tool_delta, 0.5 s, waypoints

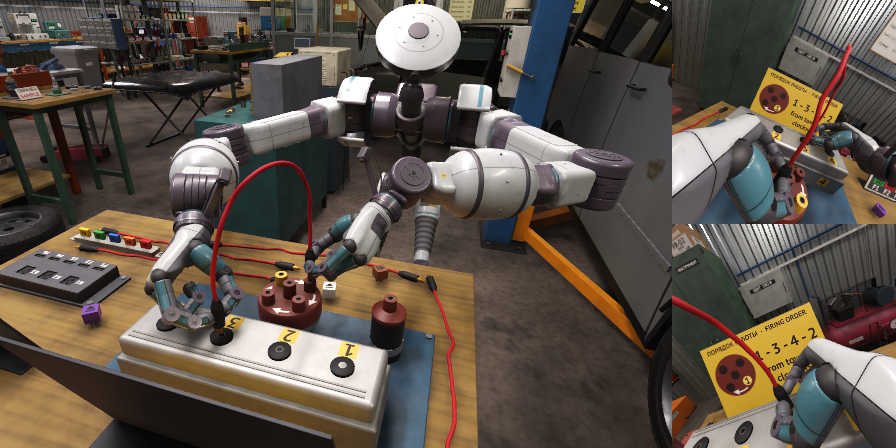R -163 391 430, 64 56 -53, -62 -4 -79, 5, tips 26 37 134, 27 69 136, 8 56 78. L -41 392 578, -83 56 -6, -9 -3 100, 5, tips 23 -37 134, 27 -68 138, 9 -56 78. Base. Camera 536, 1 47 88, 100 -2 0

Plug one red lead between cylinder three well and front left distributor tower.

R490499508501499501495t500511495i502489493m500500501 L489499508500500500495t501490496i502512493m500499501 B500500500
